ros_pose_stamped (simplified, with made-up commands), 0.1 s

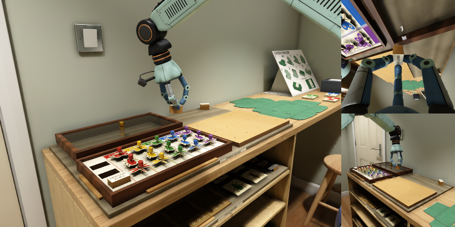R 544 36 111, -13 -29 -95, 62 -77 15, 19, tips 0 -19 147, 17 10 146, -12 7 143. Base. Camera -35 561 291, 74 -62 -27, -65 -76 -3
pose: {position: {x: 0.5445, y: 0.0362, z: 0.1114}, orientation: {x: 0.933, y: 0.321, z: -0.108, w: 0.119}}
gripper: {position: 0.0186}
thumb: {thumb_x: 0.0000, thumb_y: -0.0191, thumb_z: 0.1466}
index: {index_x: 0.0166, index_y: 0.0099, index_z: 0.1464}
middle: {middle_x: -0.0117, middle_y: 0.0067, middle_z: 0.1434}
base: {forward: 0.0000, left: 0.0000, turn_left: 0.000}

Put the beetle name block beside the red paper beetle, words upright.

pose: {position: {x: 0.5254, y: 0.0849, z: 0.1121}, orientation: {x: 0.925, y: 0.348, z: -0.111, w: 0.106}}
gripper: {position: 0.0040}
thumb: {thumb_x: 0.0000, thumb_y: -0.0133, thumb_z: 0.1444}
index: {index_x: 0.0115, index_y: 0.0027, index_z: 0.1433}
middle: {middle_x: -0.0117, middle_y: 0.0066, middle_z: 0.1435}
